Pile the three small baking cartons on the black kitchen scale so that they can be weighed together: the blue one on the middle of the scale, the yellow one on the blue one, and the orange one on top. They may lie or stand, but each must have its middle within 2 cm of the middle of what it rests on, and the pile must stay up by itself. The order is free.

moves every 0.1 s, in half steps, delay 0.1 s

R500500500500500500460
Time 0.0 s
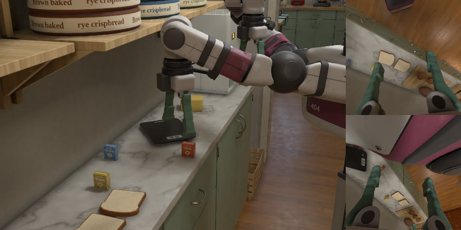C521 R563578554500600500541500409100e565541611 L506591471500600500541500409100e561555454

R497504495496498499460
R493510486493496496460
R485518476487494493500
R482526465482494491460
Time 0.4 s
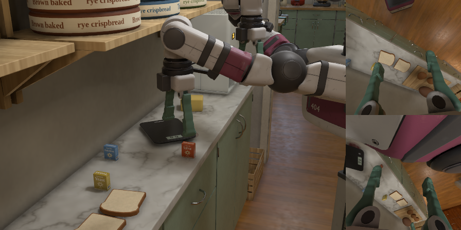C521 R562579552503600496542495410094e564543611 L506591471500600500541500409100e561555454

R479532453476494490460
R478538447470492488462
R480538441466492487500e448582493
R480538439465496485500
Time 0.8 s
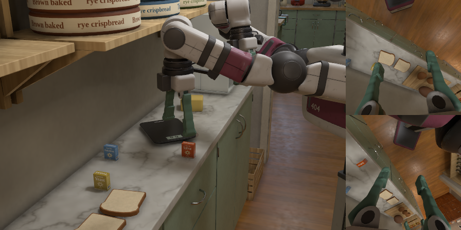C521 R558587542512596477546474415060e555554611 L506591471500600500541500409100e561555454

R484536442467500485500e485564500
R487534443466502487500e493564502
R491530444466504489500
R491528446466506489500
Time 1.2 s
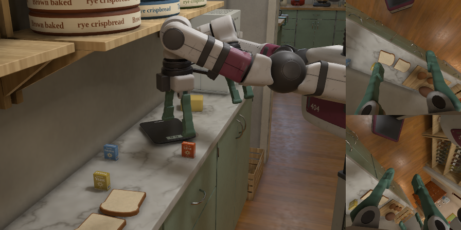C521 R554596530522585452542448426044e550570610 L506591471500600500541500409100e561555454

R488526450466508489500
R487526451466510489500
R489524454468514490500
R488522458468516488500
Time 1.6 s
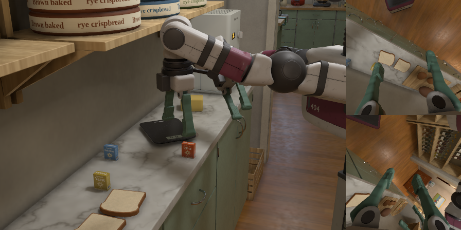C521 R551602519525567430532426440044e550588609 L506591471500600500541500409100e561555454

R486520464470518488500
R485518468471520491500
R485518469471522493500
R484518473473524491500
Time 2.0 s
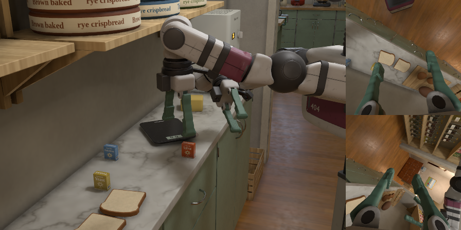C521 R548606510518547414518412456044e557604607 L506591471500600500541500409100e561555454

R481518479475526492500
R480518483477526492500
R480520489479528493500
R477520492479530493500
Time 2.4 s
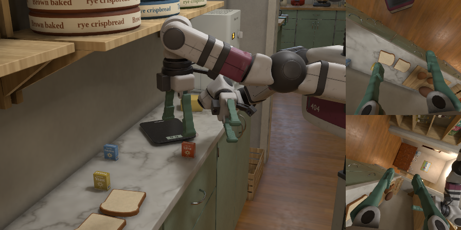C521 R544611506503529404505404471044e569618604 L506591471500600500541500409100e561555454

R478522497481532493500
R477524502484532492500
R478524507485532492500
R477524511487534493500
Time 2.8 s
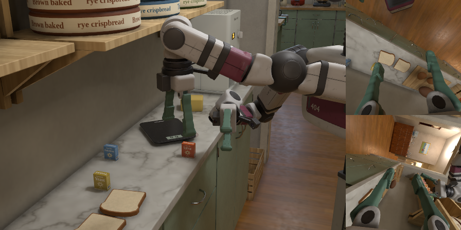C521 R538616506480515403493401486044e585628600 L506591471500600500541500409100e561555454

R478526515489534493500
R481528518491534494500
R484530523493536494500
R485530527495536495500
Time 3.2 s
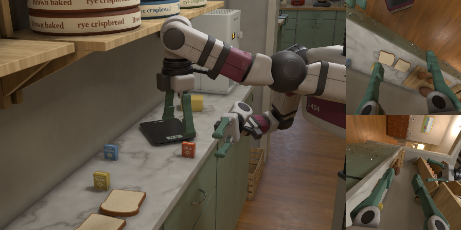C521 R534622509456509411486401496044e601633594 L506591471500600500541500409100e561555454

R487528528495534495500
R489526526497528495500
R492522523499522496500
R496516517501516496500
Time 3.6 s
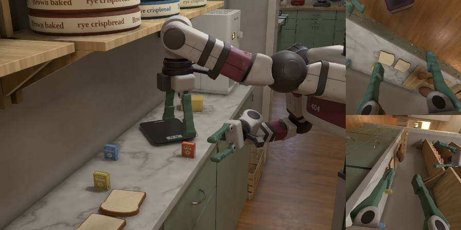C521 R531628515436509423482402503044e616634587 L506591471500600500541500409100e561555454

R500510510500510498500
R499506506500506500500
hold
hold
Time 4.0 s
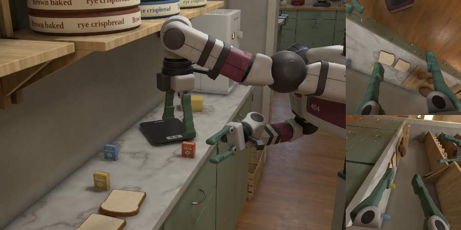C521 R531630518431510428482402504044e620634584 L506591471500600500541500409100e561555454

hold
R500494500e500494500 L500494500e500496500
R502482500e500480500 L500482500e500484500
R502466500e500466502 L500466500e500466500
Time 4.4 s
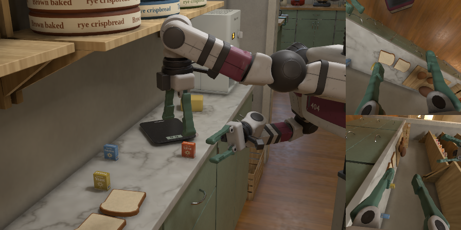C521 R531629518431510428482402504044e620634585 L506590471500600500541500409100e561554454

R500454500e493456511 L502454500e501450502
R500448498e488454516 L502448500e503442505
R500452500e494458509 L500454500e501450502
R500458500e499458504 L498458500e500456500
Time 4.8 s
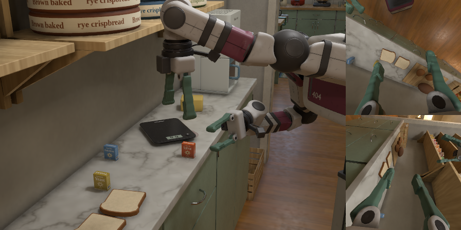C521 R531617518431510428482402504044e619623587 L506578471500600500541500409100e562541455

R500462500e502460499 L499462498e500462500
R500464498e504462493 L500466498e499468498
R500474498e514468479 L500476500e495484495
Re511482482
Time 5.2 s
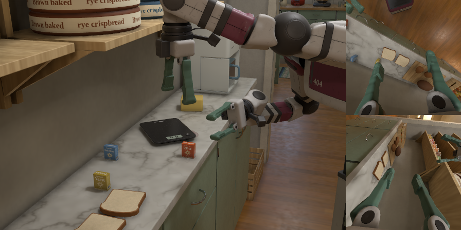C521 R531610518431510428482402504044e619616587 L506571471500600500541500409100e562535455

L500498500
hold
hold
hold
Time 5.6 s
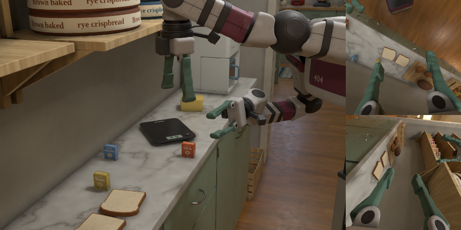C521 R531610518431510428482402504044e621614584 L506571471500600500541500409100e561534454

R500498500
R493496502496504499500
R473492510490508498500
R448484520480514497500
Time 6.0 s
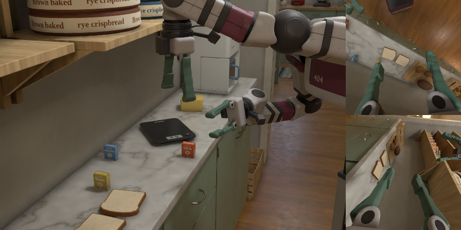C521 R529609518430509429481402507044e620614584 L506571471500600500541500409100e561534454

R424478532470522495500
R400478545463530493500
R378482560455538489500
R361490579449546483500
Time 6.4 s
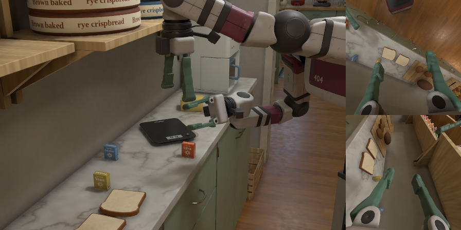C521 R511605527418496442480408534044e610617584 L506571471500600500541500409100e561534454

R349500594446552476500
R343518607443558471500
R348538614441562465500
R361556612443562457500
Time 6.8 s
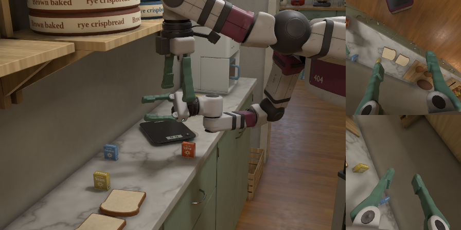C521 R477606548402497480487434574044e588620581 L506571471500600500541500409100e561534454

R381570598444562451500
R406576580448560446500 L502500499
R434576560451556442500
R457572539452550443500
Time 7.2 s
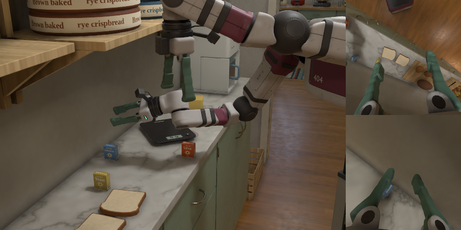C521 R453621568407533517508472596044e564616574 L506571471500600500541500409100e561535454

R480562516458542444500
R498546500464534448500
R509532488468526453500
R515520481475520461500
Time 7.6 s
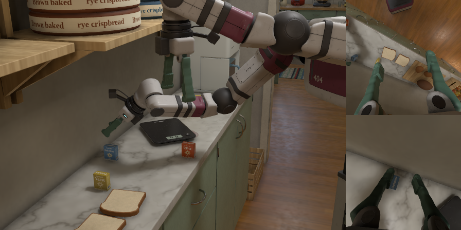C521 R449634571435572525530494595044e546607566 L506571471500600500541500409100e561535454

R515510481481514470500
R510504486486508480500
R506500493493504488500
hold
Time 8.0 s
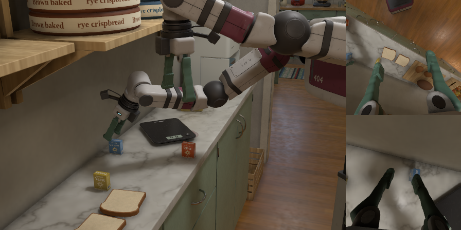C521 R451636568453586519538500592044e538600563 L506571471500600500541500409100e561535454

hold
hold
R503500511500498500500
R508500525500494500500
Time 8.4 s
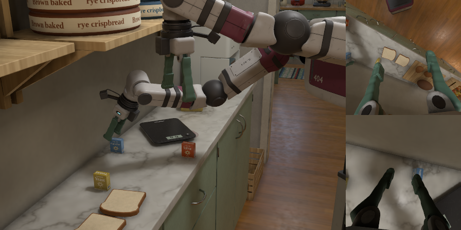C521 R452636568454587519538500592044e537599563 L506571471500600500541500409100e561535454

R515500541500492500500
R516500549500490502500
R514500543500492502500
R509498529500494500500
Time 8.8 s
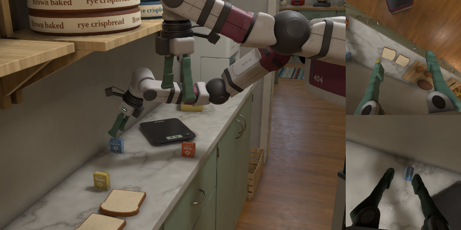C521 R455636577452586516532500595044e540600571 L506571471500600500541500409100e561535454

R506498516
R504500507500498500500
R501500502
hold
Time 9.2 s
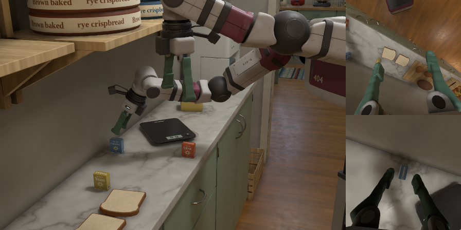C521 R456636580452586515530500595044e543600577 L506571471500600500541500409100e561535454

hold
R495514503
R491532504
R487546503
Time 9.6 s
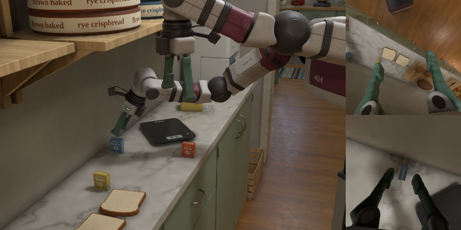C521 R455638581452586515530500595044e542600576 L506571471500600500541500409100e561535454

R484552504
R487550503
R489542503502500500487
R493532502
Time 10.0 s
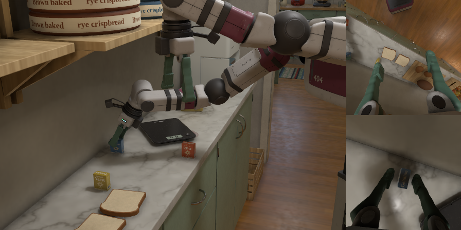C521 R452649582452587515530500595044e540600571 L506571471500600500541500409100e561535454

R498518501
R500506500
hold
R500500500
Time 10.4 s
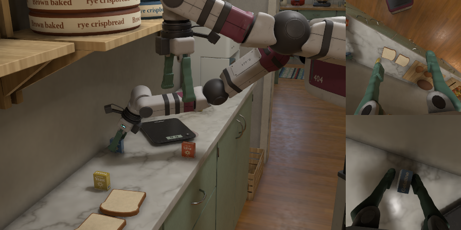C521 R451653582452586515530500595035e539599568 L506571471500600500541500409100e561535454

R500500500500500500487
hold
hold
hold
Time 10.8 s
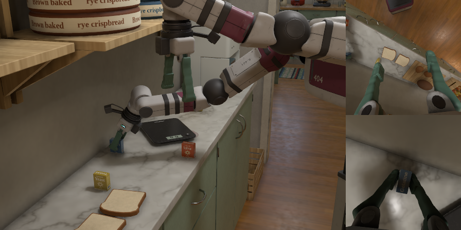C521 R451653582452586515530500595021e539599568 L506571471500600500541500409100e561535454

R500492500
R500480500500500500497
R500466500
R502456500
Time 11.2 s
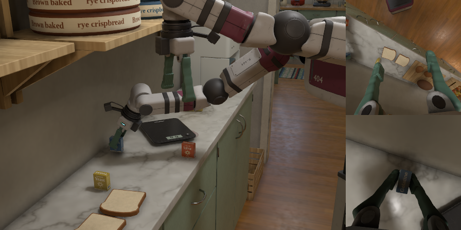C521 R451650582452586515530500595021e539599569 L506571471500600500541500409100e561535454

R502458500
R502468500
R500480500
hold
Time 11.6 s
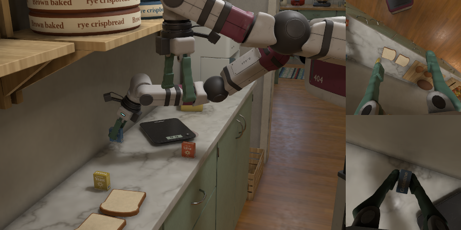C521 R451642582452586515530500595021e539598572 L506571471500600500541500409100e561535454

hold
R500500500
hold
R507498506500502500500
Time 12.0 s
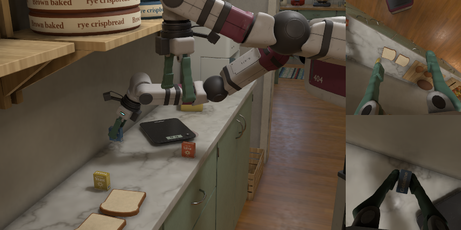C521 R451642582452586515530500595021e539598572 L506571471500600500541500409100e561535454

R517498515500508500500
R529498526500514500500
R538498538500520500500
R547498551498526501500
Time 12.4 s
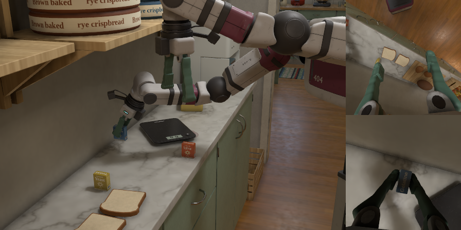C521 R456641586453586519537500593021e542600575 L506571471500600500541500409100e561535454

R557498560498532500500
R560496565500536500500
R562494565500536500500
R562494565500536498500
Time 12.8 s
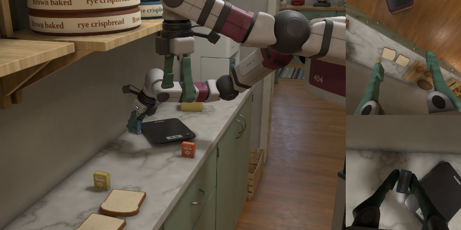C521 R468641600459586530559501581021e551601586 L506571471500600500541500409100e561535454

R562496565500536498500
R563496563500536500500
R565496562500534500500
R560500558500532498500
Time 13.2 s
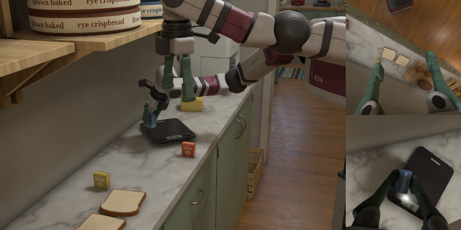C521 R482640614468586540579501562021e559599598 L506571471500600500541500409100e561535454

R553506550500530498500
R542510537500524500500
R531510526500516500500
R521510516500510498500
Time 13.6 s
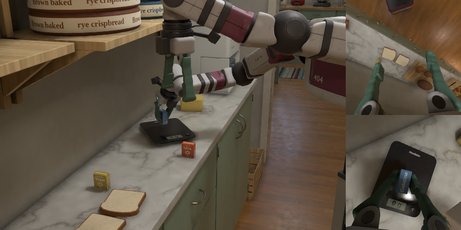C521 R493641624477586545590500544021e566594606 L506571471500600500541500409100e561535454

R512506509500506498500
R505502505
R501500502
hold
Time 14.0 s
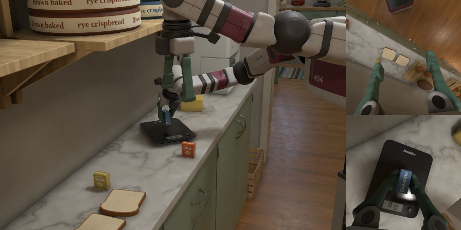C521 R496642626480586546591500541021e568594607 L506571471500600500541500409100e561535454

hold
R500518498
R500534498
R500530498
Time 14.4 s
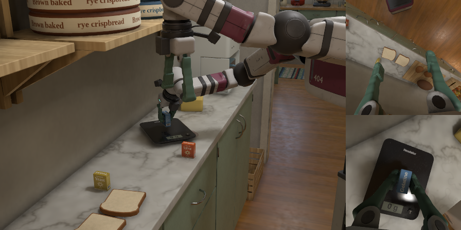C521 R496645626480587546591499541021e568595606 L506571471500600500541500409100e561535454

R500518500500500502521
R500508500
hold
hold
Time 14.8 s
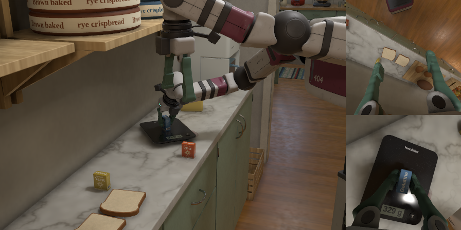C521 R496648626479586546591500541021e568598604 L506571470500600500541500409100e561535454

hold
hold
hold
hold
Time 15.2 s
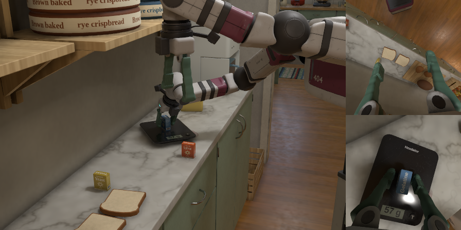C521 R495649626479586546591500541042e568598604 L506571471500600500541500409100e561535454

hold
hold
hold
R503484497
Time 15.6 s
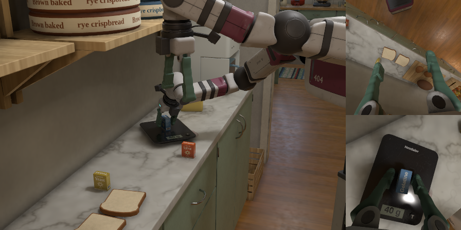C521 R496649626479586546591500541042e568598604 L506571471500600500541500409100e561535454

R504468493
R505450487502500499500
R503438478504496499496
R490438456506488500500
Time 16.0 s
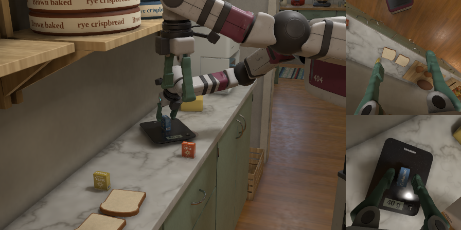C521 R496640623479586547591500541042e569595607 L506571471500600500541500409100e561535454

R476448432510482500500
R466468415508480502500
R459490407503480503500
R456502404501480504500
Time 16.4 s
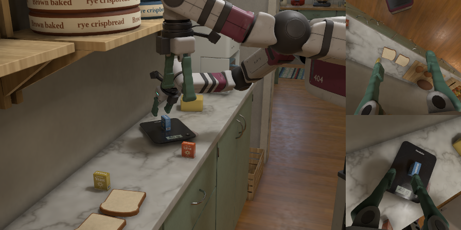C521 R491631608471583548585498553038e564598602 L506571471500600500541500409100e561535454

R458506405499480504500
R459508407499480504500
R459506407501482504500
R462506406501482502500
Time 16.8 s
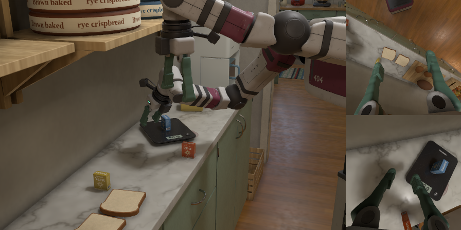C521 R481633587462582543575500566038e557608582 L506571471500600500541500409100e561535454

R460506403501482502500
R462506404501482502500
R464504404501480504500
R464504404501480504500
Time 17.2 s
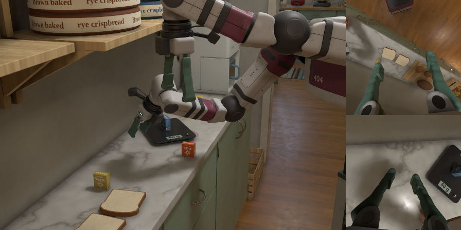C521 R472634566456581538566500575038e551612562 L506571471500600500541500409100e561535454

R466504405501482504500
R466504405501482504500
R467504403503480505500
R467502403503480503500
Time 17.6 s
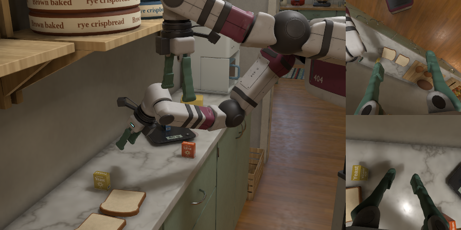C521 R464635544448579533554501584038e548610545 L506571471500600500541500409100e561535454

R468502405503480503500
R474500415501482504500
R481500429499486504500
R486500449500488502500
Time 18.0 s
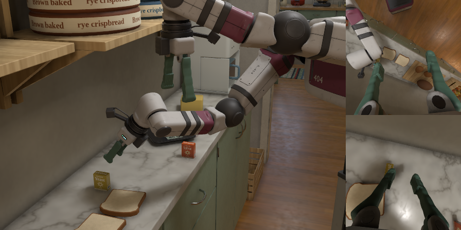C521 R457635524442577527542500591038e545604532 L506571470500600500541500409100e561535454

R490500465500492502500
R493500478500494502500
R497500489
R499500496
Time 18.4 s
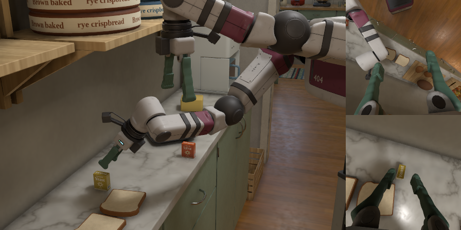C521 R455635517440576524536500593038e543601527 L506571471500600500541500409100e561535454

hold
hold
R498514501
R493532502
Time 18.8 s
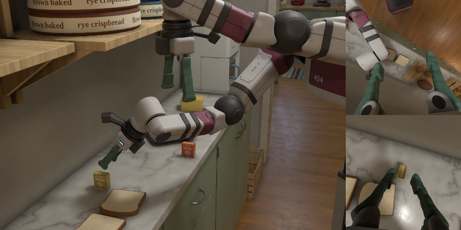C521 R455636517440576523536500593038e543601526 L506571471500600500541500409100e561535454

R487546503
R484554504500502500500
R484552504
R486542505500500502493
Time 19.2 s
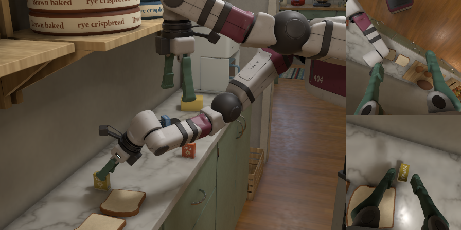C521 R452647518440577524537500593038e541598526 L506571471500600500541500409100e561535454

R491530504
R495518503
hold
hold
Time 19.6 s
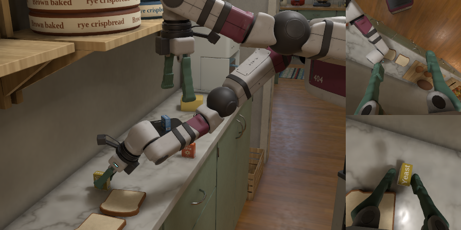C521 R450652518440576524537500593034e538593523 L506571471500600500541500409100e561535454

R500500500
R500500500500500498488
hold
hold
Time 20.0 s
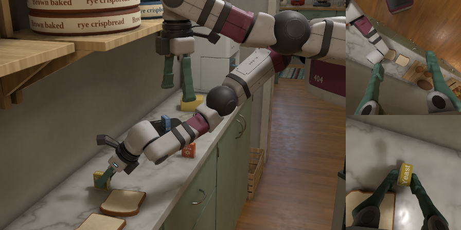C521 R450652518440576524537500593023e538592523 L506571471500600500541500409100e561535454

R502500500500500500496
R502498500
R500488500
R500474500
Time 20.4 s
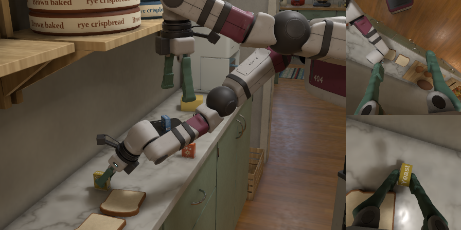C521 R450652518440577524537500593021e538593523 L506571471500600500541500409100e561535454

R500460500
R502454500
R502462500
R502476500
